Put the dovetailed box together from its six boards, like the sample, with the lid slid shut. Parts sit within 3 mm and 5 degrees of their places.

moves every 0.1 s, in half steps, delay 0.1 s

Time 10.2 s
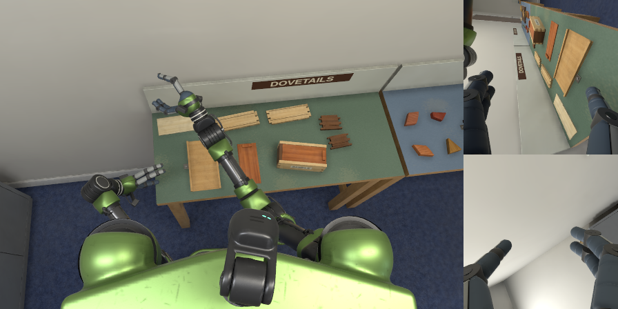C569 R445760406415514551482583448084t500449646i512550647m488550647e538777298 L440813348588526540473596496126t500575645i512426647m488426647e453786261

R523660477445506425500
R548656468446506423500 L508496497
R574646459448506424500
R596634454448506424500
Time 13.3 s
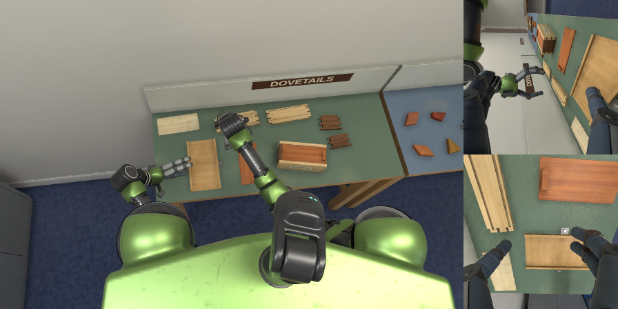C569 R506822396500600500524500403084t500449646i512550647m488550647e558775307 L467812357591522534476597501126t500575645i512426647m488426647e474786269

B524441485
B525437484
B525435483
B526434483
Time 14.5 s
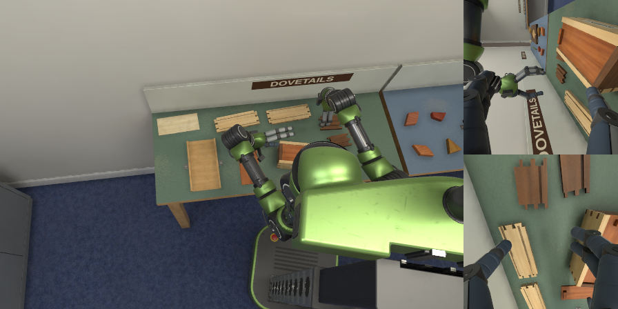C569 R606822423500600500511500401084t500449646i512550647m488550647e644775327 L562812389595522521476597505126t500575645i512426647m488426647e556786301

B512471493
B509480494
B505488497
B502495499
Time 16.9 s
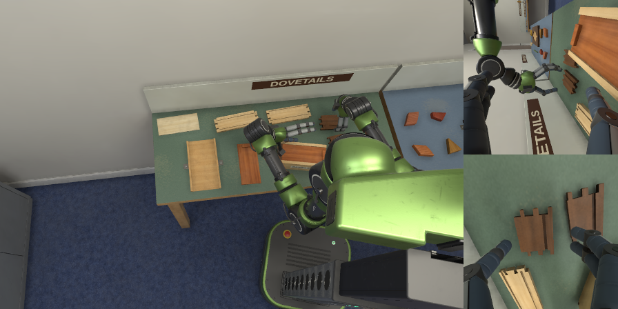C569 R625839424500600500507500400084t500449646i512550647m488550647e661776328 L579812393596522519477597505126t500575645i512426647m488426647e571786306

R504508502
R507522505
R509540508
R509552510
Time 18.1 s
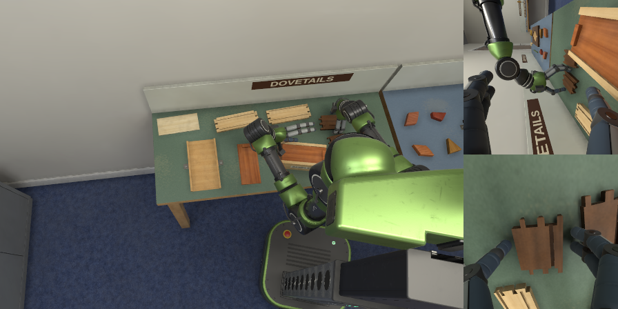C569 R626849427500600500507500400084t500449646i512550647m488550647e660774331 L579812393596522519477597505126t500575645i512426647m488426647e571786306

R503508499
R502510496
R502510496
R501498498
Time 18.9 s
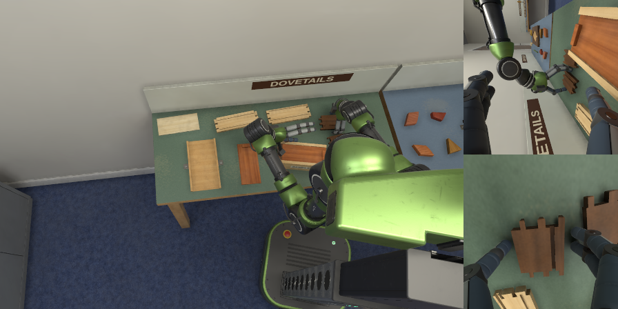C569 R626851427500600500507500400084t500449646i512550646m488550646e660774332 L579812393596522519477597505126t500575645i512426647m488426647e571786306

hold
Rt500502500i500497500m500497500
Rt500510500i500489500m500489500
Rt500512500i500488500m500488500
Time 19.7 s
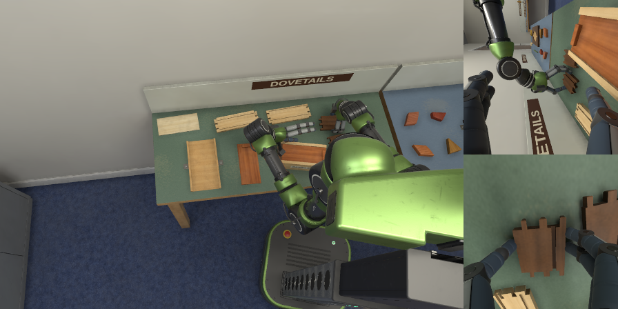C569 R626851427500600500507500400066t500457645i512541647m488541647e660774332 L579812393596522519477597505126t500575645i512426647m488426647e571786306

Rt500534491i500473495m500474495
Rt500534490i500470493m500471494
Rt500534490
Ri500469493
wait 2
R501488498 L505506513499502502500
R501474498 L512516533498504506500t500496500i500504500m500504500
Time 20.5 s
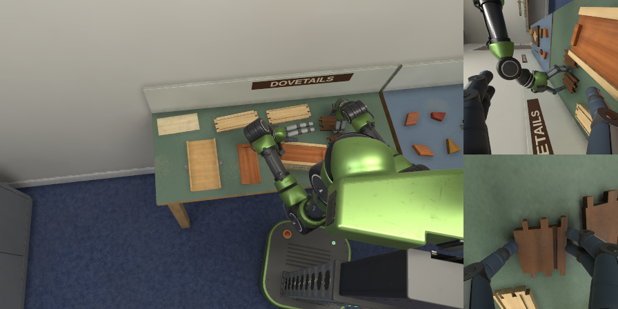C569 R626851427500600500507500400063t500460645i512541646m488541646e660774332 L579812393596522519477597505126t500575645i512426647m488426647e571786306

R493454497502500505500 L520530561496506509500t500488500i500512500m500512500
R483440493501500513500 L526542583495508513500t500488500i500512500m500512500
R466438488501498524500 L529548597493508517500t500489500i500511500m500511500
R452442486499498532500 L529548597493508517500t500489500i500511500m500511500
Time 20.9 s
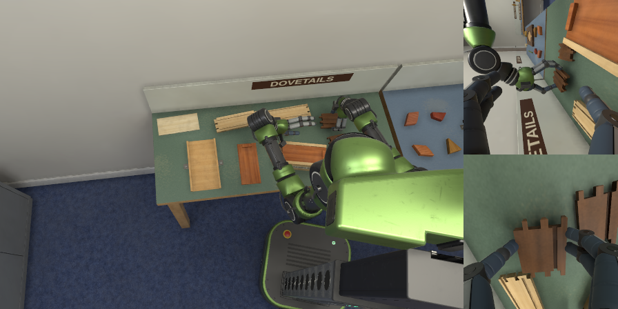C569 R624843426496600501507501400063t500460645i512541646m488541646e661775329 L583818405595527514472596504109t500564646i512438647m488438647e568786314

R440450483501496539500 L525538580496506516500t500489500i500511500m500511500
R435454483501496544500 L519528558497506512500t500489500i500511500m500511500
R446462484501498538500 L511514531t500489500i500511500m500511500
R462472486501498529500 Lt500489500i500511500m500511500
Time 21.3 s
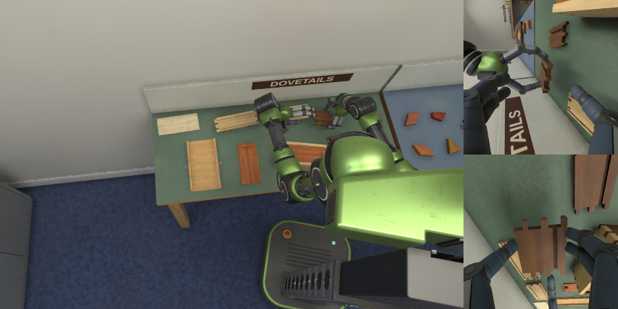C569 R614835424475597501509503400063t500460645i512541646m488541646e663777326 L586825418593535509465594502086t500553646i512449647m488449647e564784329

R480484491 Lt500489500i500511500m500511500
Lt500489500i500512500m500512500
R499498497499500502500 Lt500489500i500512500m500512500
Lt500488500i500512500m500512500
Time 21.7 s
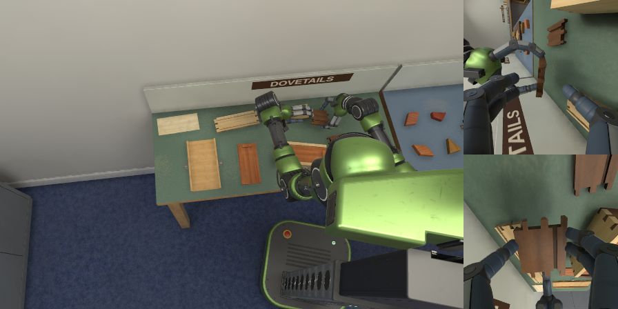C569 R609831423464593501509505401063t500460645i512541646m488541646e664778324 L587825419593536509463593502057t500538646i512463647m488463647e564784331

Lt500495500i500503500m500503500
Lt500490497i500508498m500508498
Lt500495500i500505500m500505500
Lt500490497i500508498m500508498
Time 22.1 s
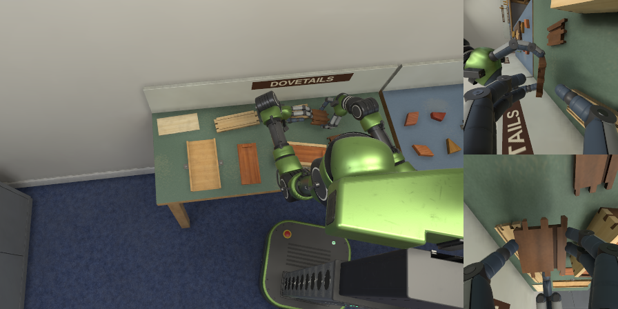C569 R609831423463593501509504400063t500460645i512541646m488541646e664778325 L587825420593536509463593502037t500527645i512473646m488473646e564784331

Lt500480493i500516496m500516496
L505500498t500497500i500503500m500503500
L513502501t500506503i500497502m500497502
L523506501
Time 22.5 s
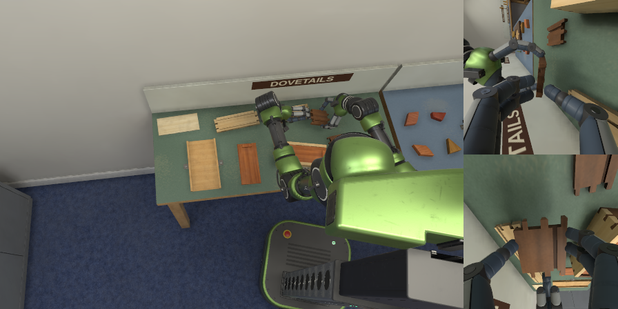C569 R609831423463593501509504400063t500460645i512541646m488541646e664778325 L587826420593536509463593502016t500515642i512482645m488482645e564784331

L536510502t500507502
L546516504t500500501i500501500m500501500
L550518504t500499500i500501500m500501500
L542514503t500495500i500505500m500505500
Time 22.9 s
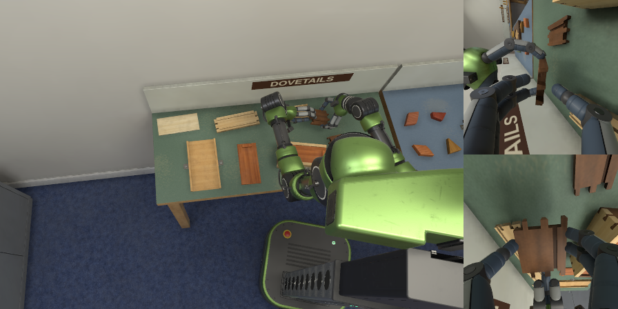C569 R609831423463593501509504400063t500460645i512541646m488541646e664778325 L593828421593536509463593502029t500524646i512477647m488477647e565784331

L528508501t500494500i500505500m500505500
L516504498i500505500m500505500
Lt500494500i500506500m500506500
Lt500494500i500505500m500505500
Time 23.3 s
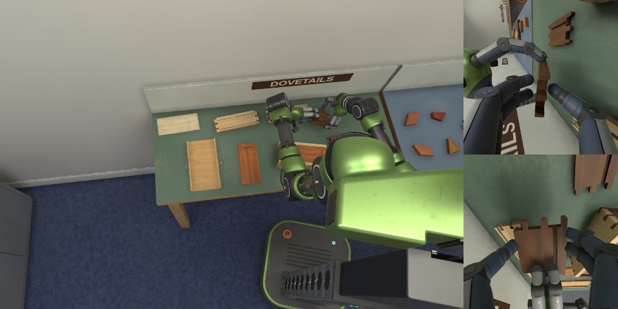C569 R609831423463593501509504400063t500460645i512541646m488541646e664778325 L598830421593536509463593502018t500518646i512483647m488483647e566784331

Lt500494500i500506500m500506500
Lt500494500i500506500m500506500
Lt500499500i500506500m500506500
Lt500490495i500507497m500507497
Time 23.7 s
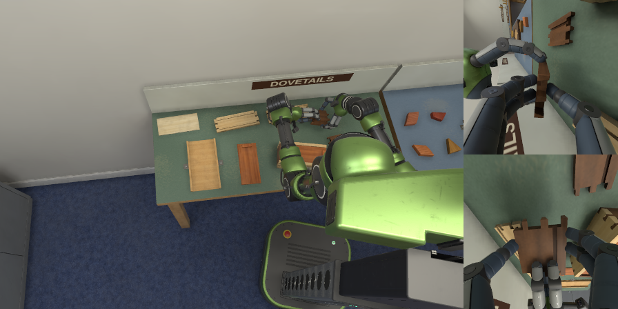C569 R609831423463593501509504400063t500460645i512541646m488541646e664778325 L598830421593536509463593502009t500513646i512487647m488487647e566784331

L501498498t500478488i500516492m500516492
Lt500468480i500523487m500523487
Li500524487m500524487
Rt500521496i500481497m500482497
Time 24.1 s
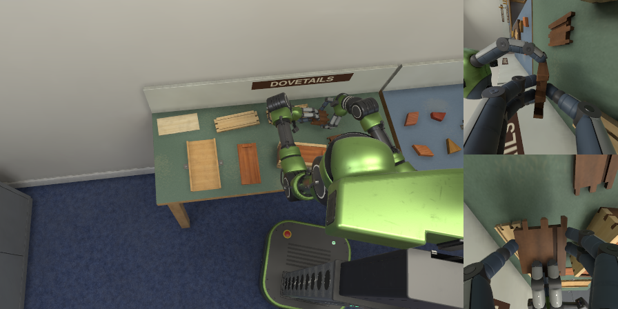C569 R609831423463593501509504400063t500460645i512541646m488541646e664778325 L598830421593536509464593502005t500511645i512489647m488489647e566784331

Rt500504500i500497500m500497500
Rt500499500i500501500m500501500
Rt500498500i500502500m500502500
Rt500497500i500503500m500503500
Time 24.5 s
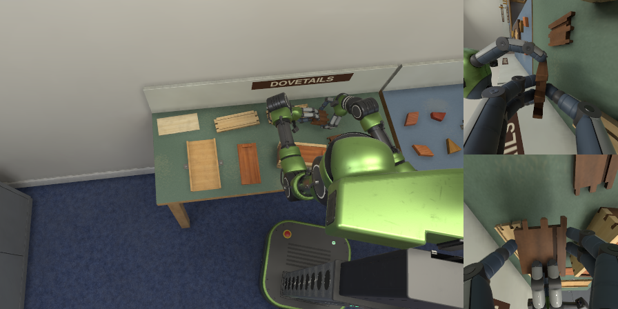C569 R609831423463593501509504400067t500458645i512543647m488542647e664778325 L598830421593536509464593502005t500511645i512489647m488489647e566784331

Rt500493500i500506500m500506500
Rt500490500i500508500m500508500
Rt500493500i500505500m500505500
hold
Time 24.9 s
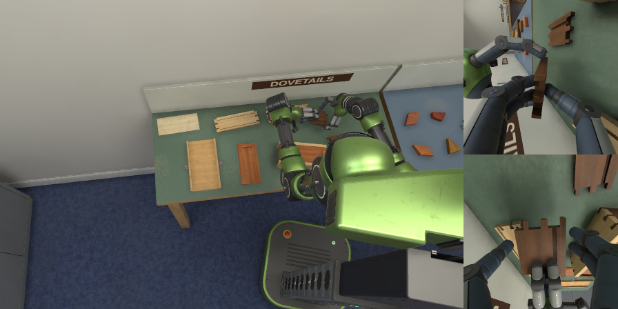C569 R609831423463593501509504400078t500452645i512548647m488547647e664778325 L598830421593536509463593502005t500511644i512488647m488488647e566784331

Rt500500501
R503494499 L501496498
R505484498 L499494497501498503500
R512470498 L489488500499498508500t500472483i500525486m500525486
R519456497 L472476504498496521500
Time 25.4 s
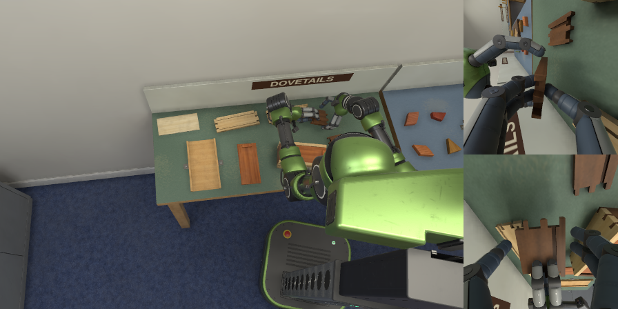C569 R609830423463593501509504400083t500449646i512550647m488550647e664778325 L598829421592537509463593502005t500511644i512488647m488488647e566784330

R521450496 L450464509493496536500
R519456497 L427456513490494554500
R514468497 L410456518486492568500
L401464519486490574500
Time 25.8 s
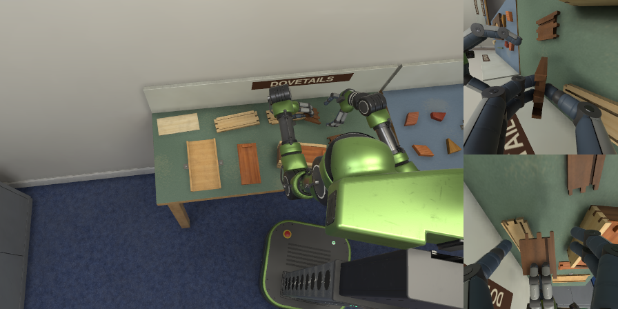C569 R612822423463593501509504400083t500449646i512550647m488550647e665779324 L588824423580559510441581497005t500511644i512489646m488489646e566783332

L398474520485490576500
L398482520485490576500
L400492521485490576500
L405508519484490574500
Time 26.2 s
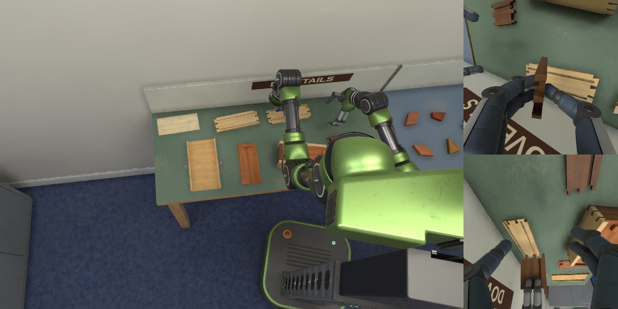C569 R613821423463593501509504400083t500449646i512550647m488550647e665779324 L568821427545589507412546486005t500511644i512489646m488489646e567781340

L417522517487492566500
L438534513490494550500
L460540507494496534500
L482536501
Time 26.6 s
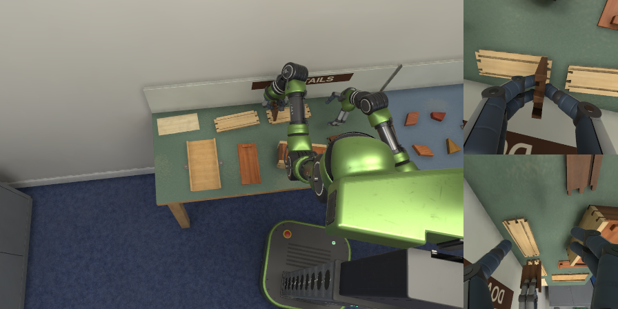C569 R613821423463593501509504400083t500449646i512550647m488550647e665779324 L554824430512599502403512480005t500511644i512489646m488488646e568778347

L494524498
hold
L502504496
hold
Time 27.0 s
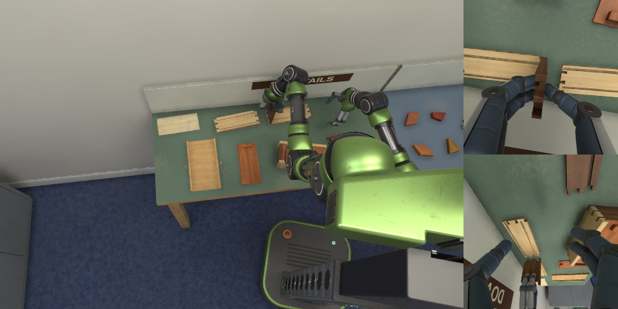C569 R613821423463593501509504400083t500449646i512550647m488550647e665779324 L552830431505600501402505479005t500511644i512489646m488488646e569778347

hold
hold
L503500499t500472484
L504504502501500498500
L504508502502502496500
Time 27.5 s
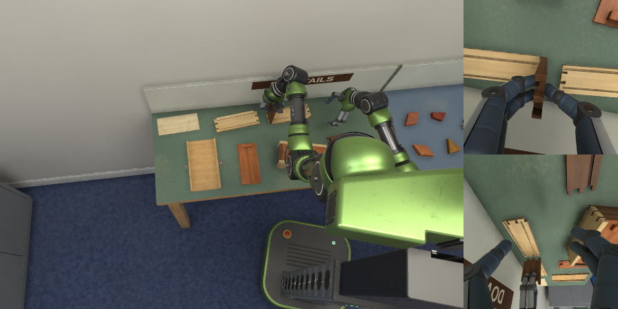C569 R613821423463593501509504400083t500449646i512550647m488550647e665779324 L552830431505600501402505479005t500511644i512489646m488488646e569778347

L504510502500502494500
hold
L503500499501500498500
hold
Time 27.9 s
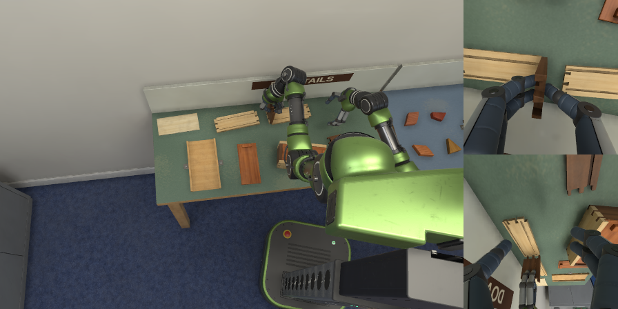C569 R613821423463593501509504400083t500449646i512550647m488550647e665779324 L552832431508600501402508480005t500511644i512489646m488488646e568778347

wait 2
L501500498
L501504498
L501506498502498501500
L502508496
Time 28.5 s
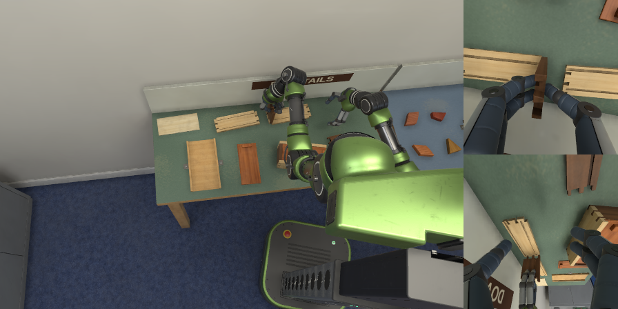C569 R613821423463593501509504400083t500449646i512550647m488550647e665779324 L552832431508600501402508480005t500511644i512489646m488488646e568778347

L502510496
L502512496
L501510498t500473485i500526486m500526486
L501508498
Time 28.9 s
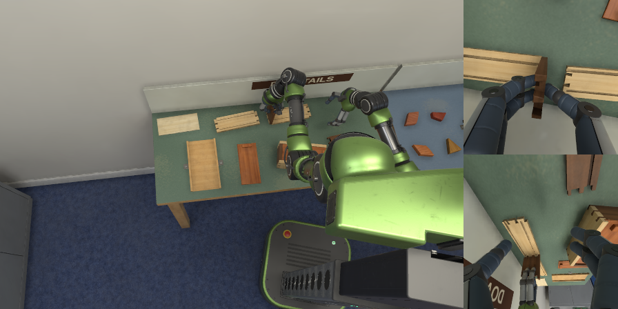C569 R613821423463593501509504400083t500449646i512550647m488550647e665779324 L552834431507600502403508479005t500511644i512489646m488488646e568778347

L501506498
hold
hold
R514492504500504504500
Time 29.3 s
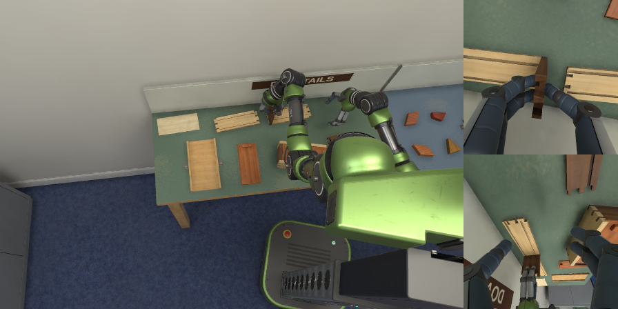C569 R613821423463593501509504400083t500449646i512550647m488550647e665779324 L552836431507600502403508479005t500511644i512489646m488489646e568778347

R529486512502510512500 Lt500479490i500520490m500520490
R555474523502520520500 Lt500493497i500507497m500507497
R577466533502526527500 Lt500501500i500499500m500499500
R591460541502532531500 Lt500502500i500498500m500498500
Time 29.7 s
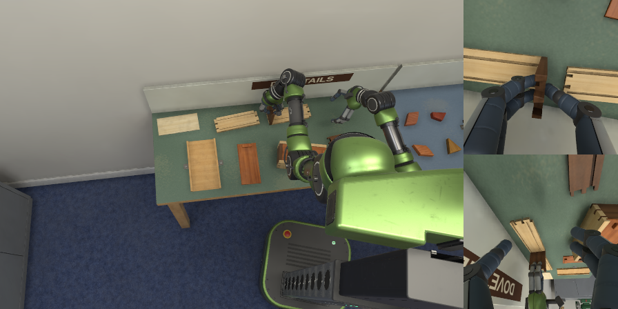C569 R619818426456590504501505400083t500449646i512550647m488550647e667779323 L552836431507600502403508479006t500512645i512488647m488488647e568778347

R599458544501534533500 Lt500503500i500497500m500497500
R597458543502534536500 Lt500504500i500496500m500496500
R591458541501532533500 L501496498t500512500i500490500m500490500
R574468531502526527500 L501482498t500510501
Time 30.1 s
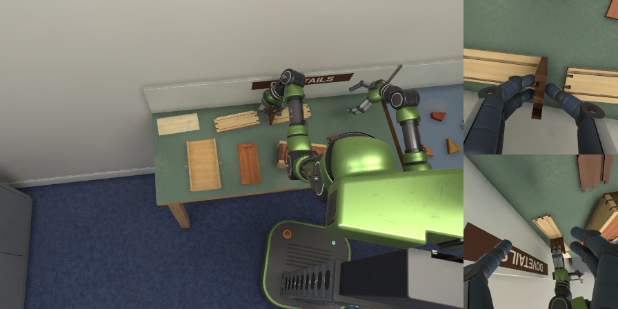C569 R636811434440579516479504402083t500449646i512550647m488550647e674780323 L552836431507600502403508479014t500516645i512484647m488484647e568778347

R552474522501518518500 L503466497
R528486510502510510500 L505446498500502500500
L515434495500508500500t500504500i500496500m500497500
L541438496500522500500t500512500i500489500m500489500
